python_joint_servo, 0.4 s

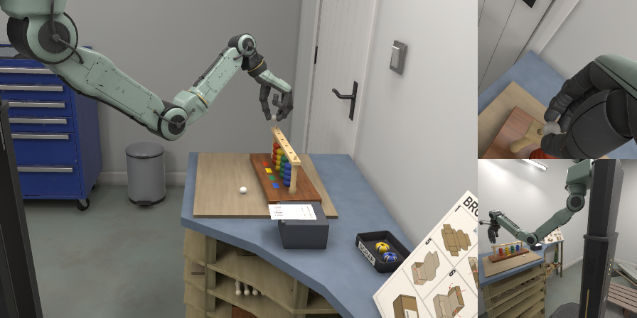R joints -38 45 84 -21 -97 27, 678 394 1013, -1 0 -100, 100 3 -1, 14, tips 20 38 149, 31 72 150, 8 70 150, -13 51 68. Torso joints 607. Base. Camera 391 -1043 1474, 11 91 -39, 99 -10 4
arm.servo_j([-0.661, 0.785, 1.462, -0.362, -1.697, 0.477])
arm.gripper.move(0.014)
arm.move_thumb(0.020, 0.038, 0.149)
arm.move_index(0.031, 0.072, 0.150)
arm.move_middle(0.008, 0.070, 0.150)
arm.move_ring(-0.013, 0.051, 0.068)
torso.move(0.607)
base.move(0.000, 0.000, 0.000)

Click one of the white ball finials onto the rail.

arm.servo_j([-0.655, 0.786, 1.431, -0.360, -1.658, 0.485])
arm.gripper.move(0.000)
arm.move_thumb(0.020, 0.054, 0.144)
arm.move_index(0.029, 0.064, 0.148)
arm.move_middle(0.008, 0.063, 0.147)
arm.move_ring(-0.013, 0.051, 0.067)
